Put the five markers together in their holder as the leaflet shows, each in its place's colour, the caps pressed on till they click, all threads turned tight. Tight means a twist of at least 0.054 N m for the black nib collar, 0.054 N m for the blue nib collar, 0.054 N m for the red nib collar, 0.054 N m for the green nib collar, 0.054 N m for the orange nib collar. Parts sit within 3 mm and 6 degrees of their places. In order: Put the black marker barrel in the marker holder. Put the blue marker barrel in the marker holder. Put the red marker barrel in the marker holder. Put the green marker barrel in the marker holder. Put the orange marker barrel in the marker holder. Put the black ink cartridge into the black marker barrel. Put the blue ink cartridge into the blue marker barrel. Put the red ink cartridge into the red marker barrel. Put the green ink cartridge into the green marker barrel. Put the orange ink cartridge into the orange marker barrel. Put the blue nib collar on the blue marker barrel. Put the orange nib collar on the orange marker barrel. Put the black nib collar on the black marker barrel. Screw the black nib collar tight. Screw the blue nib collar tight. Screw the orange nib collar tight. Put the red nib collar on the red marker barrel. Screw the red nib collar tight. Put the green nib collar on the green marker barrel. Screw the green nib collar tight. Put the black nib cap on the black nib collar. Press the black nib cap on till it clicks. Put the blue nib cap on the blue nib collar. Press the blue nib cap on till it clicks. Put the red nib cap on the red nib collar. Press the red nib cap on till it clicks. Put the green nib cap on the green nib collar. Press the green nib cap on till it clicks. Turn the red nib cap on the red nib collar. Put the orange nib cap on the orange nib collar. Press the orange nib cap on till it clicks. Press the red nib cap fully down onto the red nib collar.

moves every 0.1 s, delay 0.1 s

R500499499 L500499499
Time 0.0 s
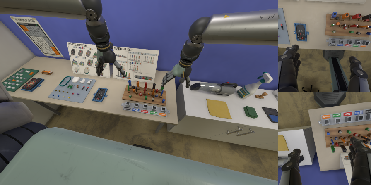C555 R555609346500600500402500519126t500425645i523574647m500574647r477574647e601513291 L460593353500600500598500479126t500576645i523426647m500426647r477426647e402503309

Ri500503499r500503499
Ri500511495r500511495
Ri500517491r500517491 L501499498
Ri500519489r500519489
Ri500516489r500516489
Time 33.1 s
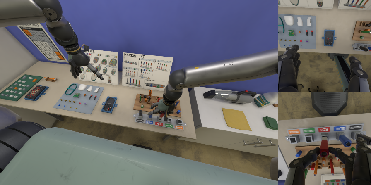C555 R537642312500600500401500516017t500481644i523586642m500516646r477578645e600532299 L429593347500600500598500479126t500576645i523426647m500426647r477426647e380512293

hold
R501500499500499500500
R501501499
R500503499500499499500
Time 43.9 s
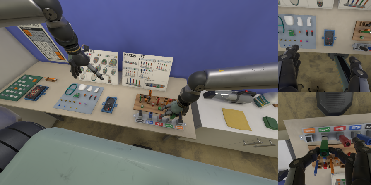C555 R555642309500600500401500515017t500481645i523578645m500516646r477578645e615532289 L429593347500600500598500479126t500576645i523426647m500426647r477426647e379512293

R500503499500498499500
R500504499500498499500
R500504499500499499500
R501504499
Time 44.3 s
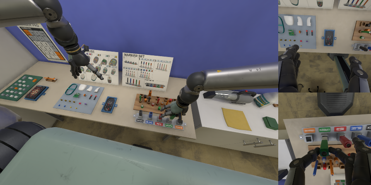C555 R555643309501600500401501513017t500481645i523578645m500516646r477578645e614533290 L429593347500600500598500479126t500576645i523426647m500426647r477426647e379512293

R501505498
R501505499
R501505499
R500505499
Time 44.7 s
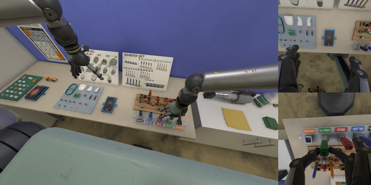C555 R555645309502600500401502513017t500481645i523578645m500516646r477578645e614534291 L429593347500600500598500479126t500576645i523426647m500426647r477426647e379512293

R500505499
R500504499
R501504499
R501505499
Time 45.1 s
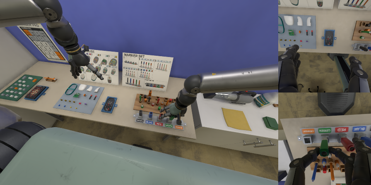C555 R555648309502600500401502513017t500481645i523578645m500516646r477578645e613536291 L429593347500600500598500479126t500576645i523426647m500426647r477426647e379512293

R500505499
R500504498
R501504498
R501505499
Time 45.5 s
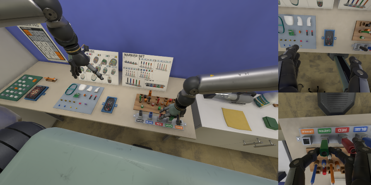C555 R555650309502600500401502513017t500481645i523578645m500516646r477578645e613537292 L429593347500600500598500479126t500576645i523426647m500426647r477426647e379512293

R501505499
hold
hold
hold
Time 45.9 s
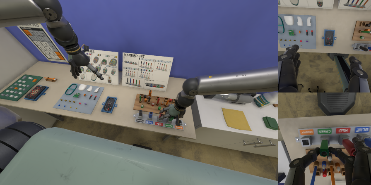C555 R555652309502600500401502513017t500481645i523578645m500516646r477578645e613539292 L429593347500600500598500479126t500576645i523426647m500426647r477426647e379512293

Rt500505498m500492498
Rt500501500m500499500
Rt500499500m500501500
Rt500499500
Rt500499500
Rt500499500m500501500
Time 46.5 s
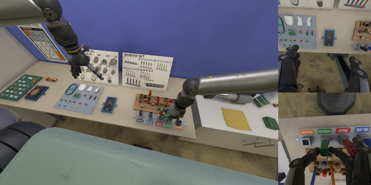C555 R555652309502600500401502513021t500480645i523578645m500518646r477578645e613539292 L429593347500600500598500479126t500576645i523426647m500426647r477426647e379512293

Rt500497500m500503500
Rm500503499
Ri500506497m500502500r500506497
Ri500514492r500513493
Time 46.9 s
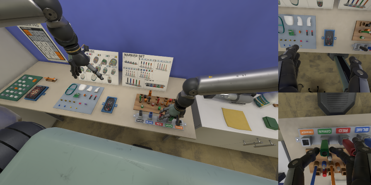C555 R555652309502600500401502513025t500477645i523578645m500520646r477578645e613539292 L429593347500600500598500479126t500576645i523426647m500426647r477426647e379512293

Ri500517490m500501501r500514492
Ri500513491m500501500r500513492
Ri500511492r500511493
Ri500508494r500509494
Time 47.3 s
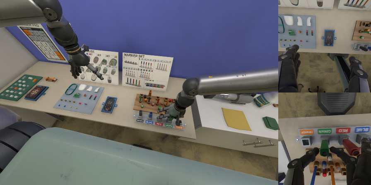C555 R555652309502600500401502513027t500477645i523597634m500522646r477596635e613539292 L429593347500600500598500479126t500576645i523426647m500426647r477426647e379512293

Rr500506495
R500496499t500496500i500502498m500503500r500503497
R501489499500500501500r500503497
R500480500500500502500t500497500i500502498e505486493
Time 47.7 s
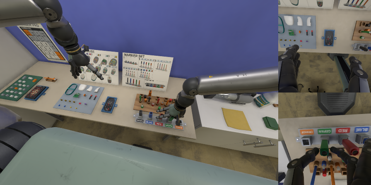C555 R555650309501600500401501513031t500475645i523600631m500524646r477599632e614537291 L429593347500600500598500479126t500576645i523426647m500426647r477426647e379512293

R498471502i500503497r500503498e504480493
R492472511e493481501
R483481526r500503498
R476490537500501500500i500504497
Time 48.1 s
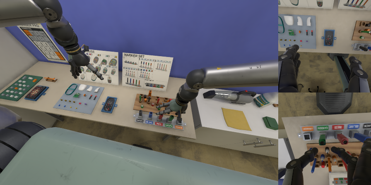C555 R552640313500600500401500513034t500473645i523600631m500525646r477601630e613531290 L429593347500600500598500479126t500576645i523426647m500426647r477426647e379512294

R474496541
R474499540i500502498
R474499539500501500500
R474499539e463503519
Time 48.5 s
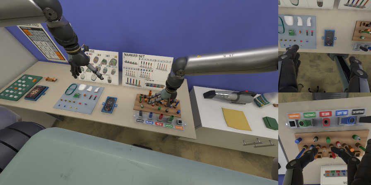C555 R539639333500600499401500515034t500473645i523603629m500525646r477602630e597531301 L429593347500600500598500479126t500576645i523426647m500426647r477426647e380512293

R474499540e462503517
R474499541e459505516
R474499541501501500500e458508514
R477501537e458510512
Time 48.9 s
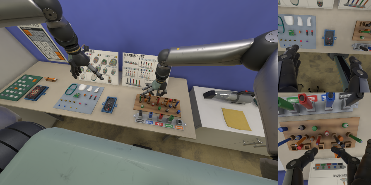C555 R529639348500600499401500515034t500473645i523603629m500525646r477602630e584533306 L429593347500600500598500479126t500576645i523426647m500426647r477426647e380512293

R481504529e463512509
R488506519e473512506
R494507510e485509503
R499506503e492507502
